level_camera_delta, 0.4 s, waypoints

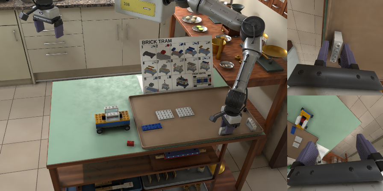R -375 521 1100, 0 100 0, -88 0 47, 94. L 424 916 956, 0 100 0, -24 0 97, 31. Base. Camera 958, 2 61 79, 100 -4 0

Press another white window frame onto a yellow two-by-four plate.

R500500500 L500502501500500500469 B500500500
